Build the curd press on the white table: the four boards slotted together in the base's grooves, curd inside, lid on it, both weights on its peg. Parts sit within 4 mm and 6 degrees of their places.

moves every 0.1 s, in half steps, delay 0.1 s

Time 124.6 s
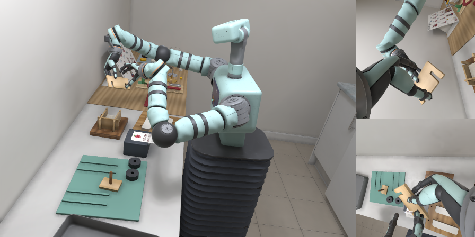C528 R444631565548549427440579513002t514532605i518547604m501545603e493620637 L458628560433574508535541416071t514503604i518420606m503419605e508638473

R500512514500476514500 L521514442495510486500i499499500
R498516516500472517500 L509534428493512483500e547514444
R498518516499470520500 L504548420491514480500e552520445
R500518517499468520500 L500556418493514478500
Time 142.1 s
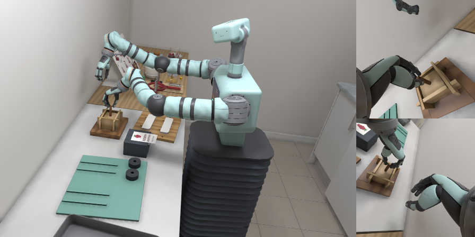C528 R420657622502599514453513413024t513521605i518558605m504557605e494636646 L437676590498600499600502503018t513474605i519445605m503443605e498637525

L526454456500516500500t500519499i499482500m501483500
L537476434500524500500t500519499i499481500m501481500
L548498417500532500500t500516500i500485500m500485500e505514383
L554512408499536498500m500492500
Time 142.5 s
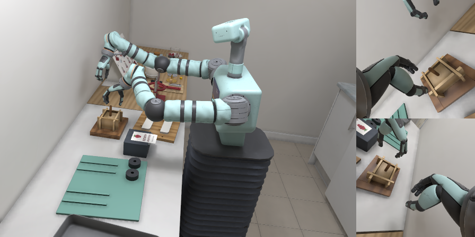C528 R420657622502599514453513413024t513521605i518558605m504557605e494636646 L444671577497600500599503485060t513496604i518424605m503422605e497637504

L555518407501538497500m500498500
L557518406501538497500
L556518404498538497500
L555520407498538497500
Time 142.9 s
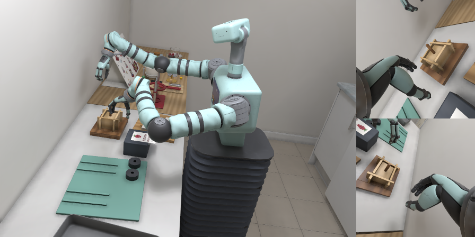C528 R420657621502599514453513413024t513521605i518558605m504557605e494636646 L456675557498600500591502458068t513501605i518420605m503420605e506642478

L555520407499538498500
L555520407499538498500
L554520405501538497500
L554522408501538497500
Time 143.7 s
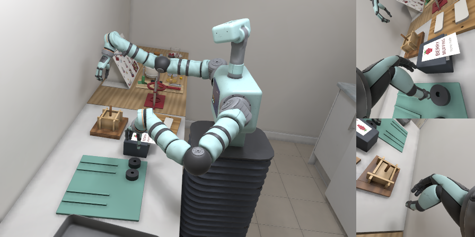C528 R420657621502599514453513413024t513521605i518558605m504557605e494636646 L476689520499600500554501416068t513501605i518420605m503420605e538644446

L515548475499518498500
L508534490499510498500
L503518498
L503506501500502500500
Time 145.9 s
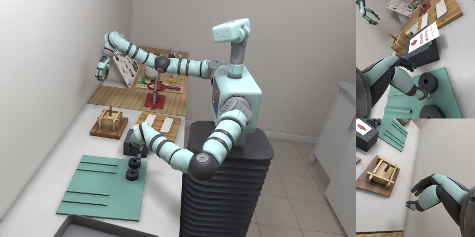C528 R420657621502599514453513413024t513521605i518558605m504557605e494636646 L478697517500600500546500411068t513501605i518420605m503420605e540648445

hold
L503498501
L503504501
L504510502
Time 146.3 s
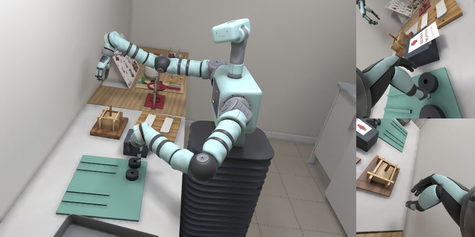C528 R420657621502599514453513413024t513521605i518558605m504557605e494636646 L478698517500600500546500411068t513501605i518420605m503420605e540648445

L504518502
L501524502
L501524502
L504520502
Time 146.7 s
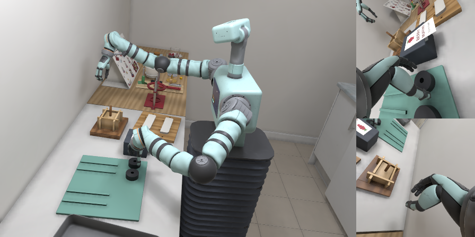C528 R420657621502599514453513413024t513521605i518558605m504557605e494636646 L478703517500600500546500411068t513501605i518420605m503420605e541651446

L503512501
L503504501
hold
hold
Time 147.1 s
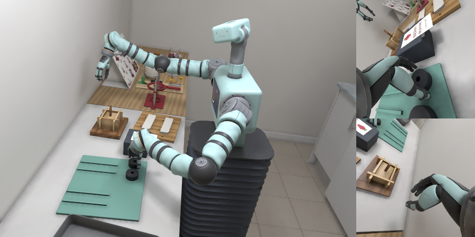C528 R420657621502599514453513413024t513521605i518558605m504557605e494636646 L478705517500600500546500411068t513501605i518420605m503420605e541653446

hold
Lt502487500i500511501m500511500
Lt502483500i500513501
Lt502484500i500513500m500511500
Lt501489500i500511499m500509500
Lt502485499i500512499m500509500
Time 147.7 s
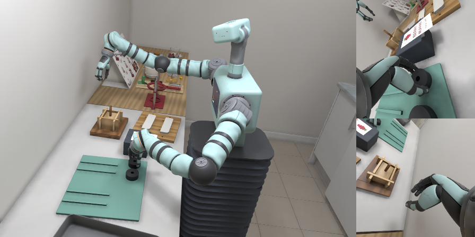C528 R420657621502599514453513413024t513521605i518558605m504557605e494636646 L478705517500600500546500411047t515490605i518431606m503430606e541653446

Lt502483499i500512499m500509500
Lt501480498i500512498m500508499
Lt500479498i499512498
hold
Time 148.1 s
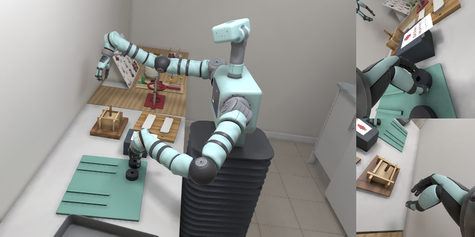C528 R420657621502599514453513413024t513521605i518558605m504557605e494636646 L478705517500600500546500411045t516490606i518433606m503432606e541653446

hold
L501492502
L499482503500498500500
L497460507500496500500
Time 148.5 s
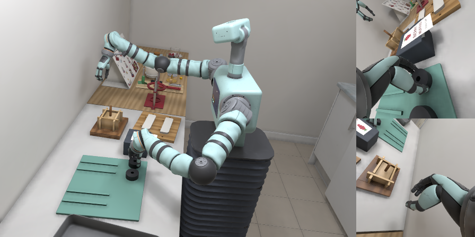C528 R420657621502599514453513413024t513521605i518558605m504557605e494636646 L478705517500600500546500411045t516490606i518432606m503432606e541652446

L496440515500496500500
L491424526500494500500
L484414533500492500500
L474420547500490500500
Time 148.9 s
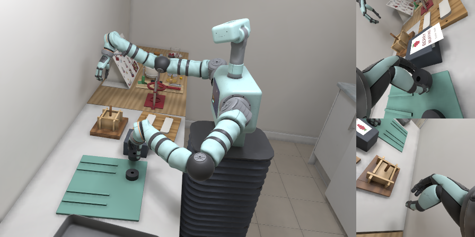C528 R420657621502599514453513413024t513521605i518558605m504557605e494636646 L476692521500600500550499413045t516490606i518432606m503432606e535645447

L467434561500490500500
L458452574500490500500
L454464585501490502500e426508565
L453470590501488502500
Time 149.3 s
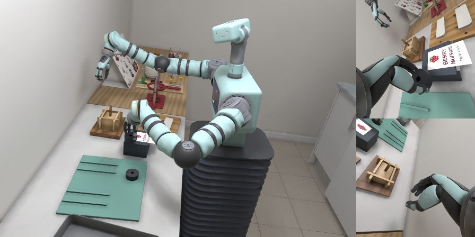C528 R420657621502599514453513413024t513521605i518558605m504557605e494636646 L468680535501600499556499417045t516490606i518432606m503432606e520643458

L451472591501488502500
L451472591501490502500
L451472591501490502500
L450474590501488502500
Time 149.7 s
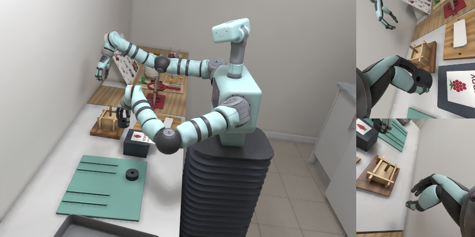C528 R420657622502599514453513413024t513521605i518558605m504557605e494636646 L456674555501600500563499422045t516490606i518432606m503432606e506641476

L450474590501488502500
L450474590501490502500
L451474589499490503500
L456478581499490503500
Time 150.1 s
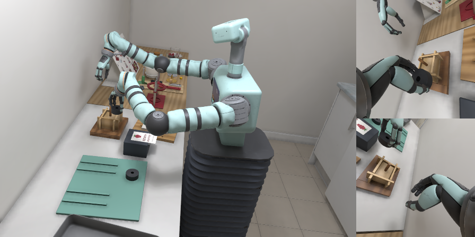C528 R420657622502599514453513413024t513521605i518558605m504557605e494636646 L445669575501600500569499428045t516490606i518432606m503432606e498636499

L462486572501492502500
L471494554501494502500
L480500535501494502500
R505496497 L491506516
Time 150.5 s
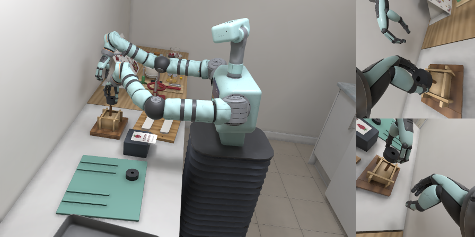C528 R420657622502599514453513413024t513521605i518558605m504557605e494636646 L437668590501600499573498432045t516490606i518432606m503432606e496633515

L499506503
hold
L502496496501500502500
hold
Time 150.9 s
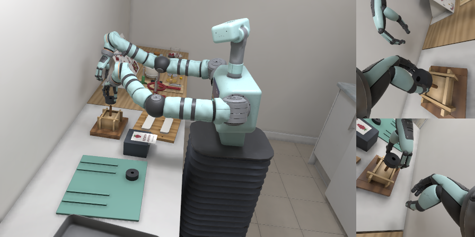C528 R419657622502599514453513413024t513521605i518558605m504557605e494636646 L436669591501600500574499433045t516490606i518432606m503432606e496634516

hold
hold
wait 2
L505494494
hold
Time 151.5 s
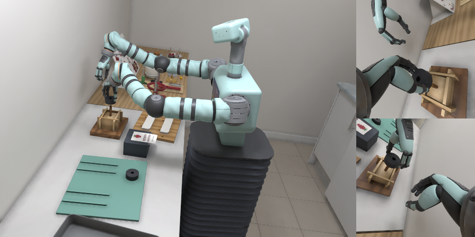C528 R419657622502599514453513413024t513521605i518558605m504557605e494636646 L436669591500600500574500433045t516490606i518432606m503432606e496634516

hold
hold
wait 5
R507496496
hold
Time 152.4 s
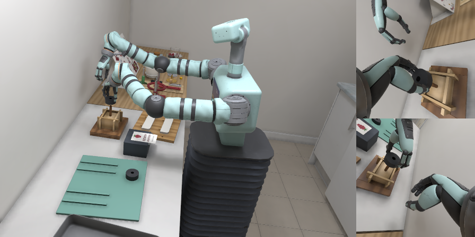C528 R420657622502599514453513413024t513521605i518558605m504557605e494637646 L436669591500600500574500433045t516490606i518432606m503432606e496634515

hold
hold
L505502497
L507508496
R505494497 L505510497
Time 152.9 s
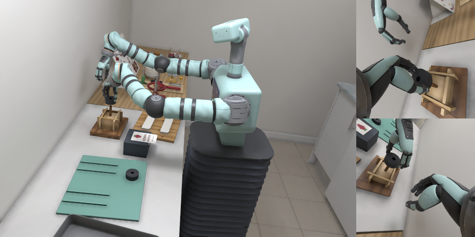C528 R420657622502599514453513413024t513521605i518558605m504557605e494637646 L436670590500600500574500433045t516490606i518432606m503432606e497635515

L503512498
L503512498
L503512498
L503516498
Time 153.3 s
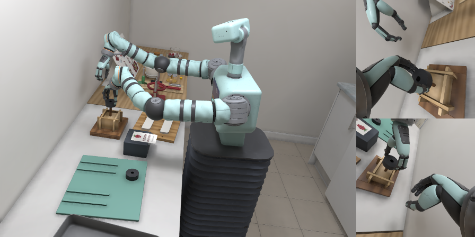C528 R420657621502599514453513413024t513521605i518558605m504557605e494636646 L436674590500600500574500433045t516490606i518432606m503432606e497638515

L503524498
L503532498
L503538498
L503538498
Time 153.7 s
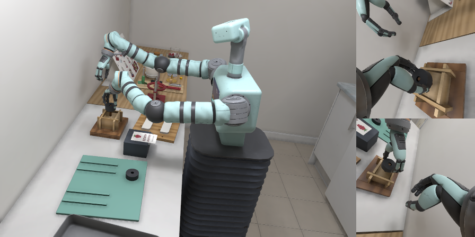C528 R420657621502599514453513413024t513521605i518558605m504557605e494636646 L436681590500600500574499433045t516490606i518432606m503432606e498642515

L503530498
R506496498 L503520498
L503510498
L503504498
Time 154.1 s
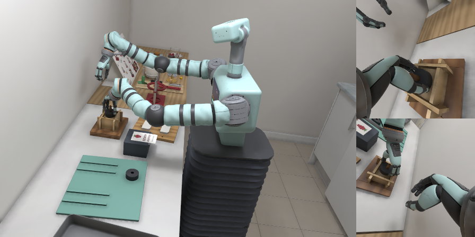C528 R420657621502599514453513413024t513521605i518558605m504557605e494637646 L436688590500600500574500433045t516490606i518432606m503432606e498645516

hold
hold
L503498498
hold
hold
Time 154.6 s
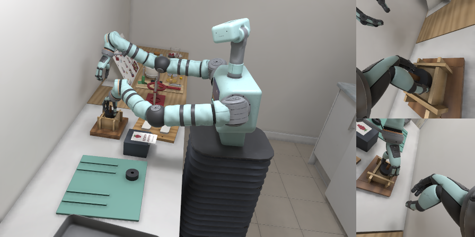C528 R420657621502599514453513413024t513521605i518558605m504557605e494636646 L436689590500600500574499433045t516490606i518432606m503432606e498645516

Lt500485499i500509499m500506499
L503496498t500495500i500503500m500502500
L503494498t500501500i500499500m500499500
L503492498t500501500i500498500m500498500
L503488498t500502500i500498500m500498500
L503482498i500498500m500498500
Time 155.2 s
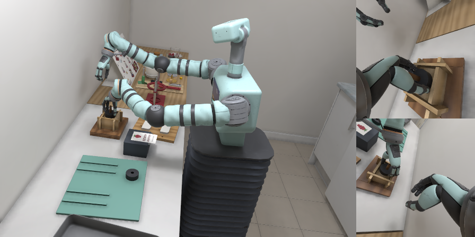C528 R420657621502599514453513413024t513521605i518558605m504557605e494636646 L436689590500600500574499433049t516492606i518431606m503430607e498645516

L505464497t499507500i500493499m500493499
L506448491500502500500t498509499i500490499m500490499
L513442479500506500500t498509499
L520446465500510500500t498505499m500496499
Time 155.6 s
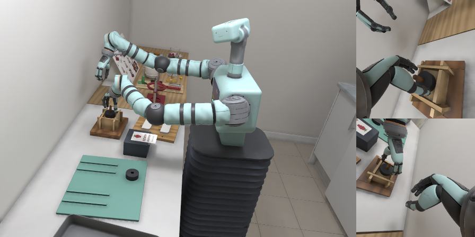C528 R420657621502599514453513413024t513521605i518558605m504557605e494636646 L436681589500600500573500432063t515498606i518423605m503422606e497641513

L527464443500514500500t499502499i500499500
L536484425500520500500t499499499
L543498410500524500500t499499499
L546506404500526500500
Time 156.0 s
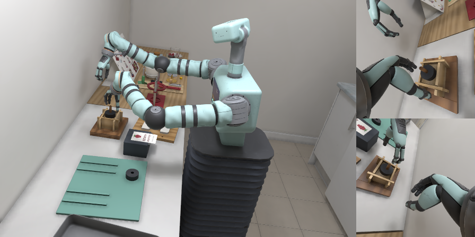C528 R420657621502599514453513413024t513521605i518558605m504557605e494636646 L442675576499600500564500423068t513501605i518420605m503420605e499642495

L546510404501526497500
L546510404501526497500
L547510405499528498500
L547510405499528498500
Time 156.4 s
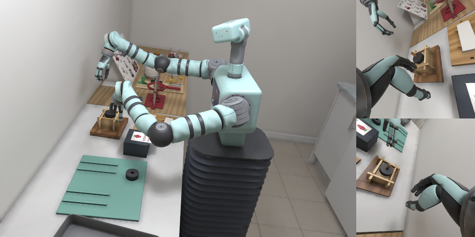C528 R420657621502599514453513413024t513521605i518558605m504557605e494636646 L452677555499600500548500412068t513501604i518421605m503420605e508646475

L546510404499526498500
L546510404499526498500
L546510404499528498500
L547512405499528498500
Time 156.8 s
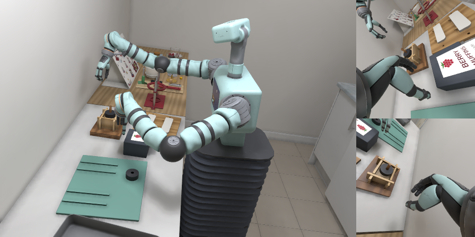C528 R420657621502599514453513413024t513521605i518558605m504557605e494636646 L461679534499600500529500404068t513501604i518421605m503420605e520647460

L547512405500526500500
L545512406500526500500
L545514409499528498500
L543520413499526498500
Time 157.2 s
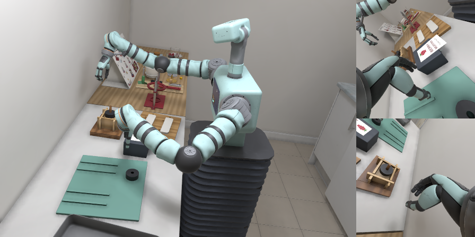C528 R420657621502599514453513413024t513521605i518558605m504557605e494636646 L471682514499600500509500400068t513501604i518421605m503420605e533646449

L535534428499524498500
L528546442499522498500
L519548460499518498500
L513544477499514498500
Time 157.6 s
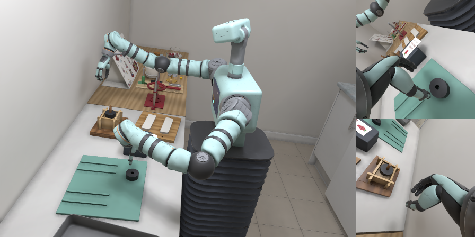C528 R420657621502599514453513413024t513521605i518558605m504557605e494636646 L478691499499600500492500400068t513501604i518421605m503420605e540649446

L508532490
L504516499
L504504502
hold
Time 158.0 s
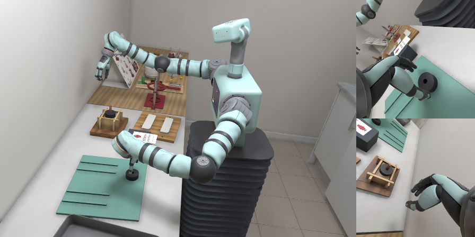C528 R420657621502599514453513413024t513521605i518558605m504557605e494636646 L479697496500600500487500401068t513501604i518421605m503420605e540651446

hold
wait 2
L499498503
L499498506
hold
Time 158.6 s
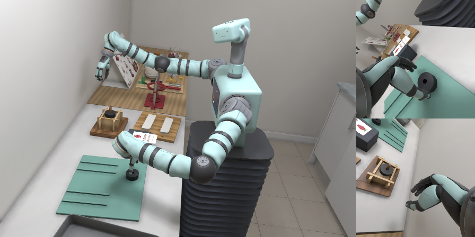C528 R420657621502599514453513413024t513521605i518558605m504557605e494636646 L478697497500600500487500401068t513501604i518421605m503420605e540651447

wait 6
R504498502
R503498505
hold
hold
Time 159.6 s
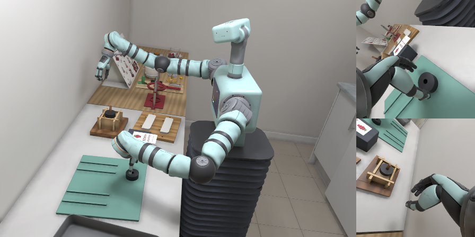C528 R420657621502599514453513413024t513521605i518558605m504557605e494636646 L478697497500600500487500401068t513501604i518421605m503420605e540651447

hold
L503502501
L503510501
L504518502
L502524503
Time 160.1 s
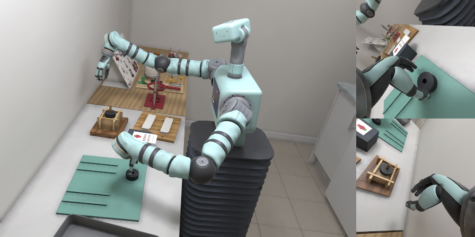C528 R420657621502599514453513413024t513521605i518558605m504557605e494636646 L478699497500600500487500401068t513501604i518421605m503420605e540653447

L502524503
L504520502
L503510501
L501504502
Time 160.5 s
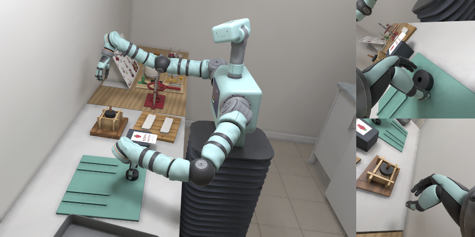C528 R420657621502599514453513413024t513521605i518558605m504557605e494636646 L479705497500600500487500401068t513501604i518421605m503420605e540655448

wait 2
L503496501
hold
Lt501492500i500506500m501506500
Lt503482500i500513500m500510500
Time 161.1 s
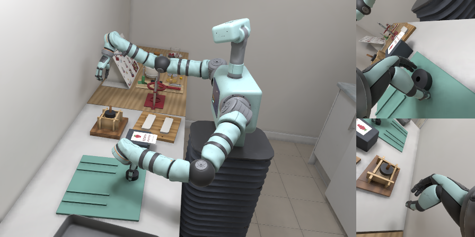C528 R420657621502599514453513413024t513521605i518558605m504557605e494636646 L479705497500600500487500401066t513500604i518421605m503421605e540656448

Lm500510500
Lt502487500i500511500m500509500
Lt502484499i500509500m500509500
Lt502480498i500509500
